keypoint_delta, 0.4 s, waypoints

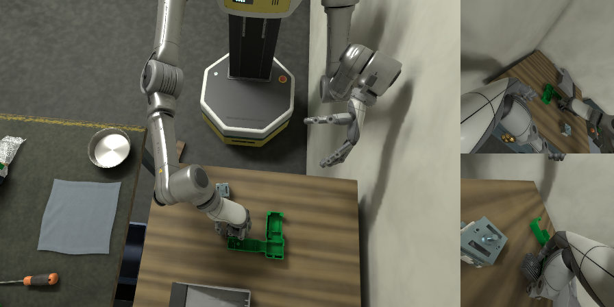R 3 918 69, -3 87 -50, 99 -4 -13, 30, tips 13 17 134, 16 80 135, 7 47 80, -11 43 72. L 227 777 291, -90 37 -24, -38 -39 84, 104, tips 9 10 133, 25 -112 135, 6 -113 135, -11 -113 131. Camera 936, 0 95 32, 100 1 0

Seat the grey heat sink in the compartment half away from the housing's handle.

R500498500524498498475500504t500506500i499493500m500500501r500500500 L500500500500500500500500500
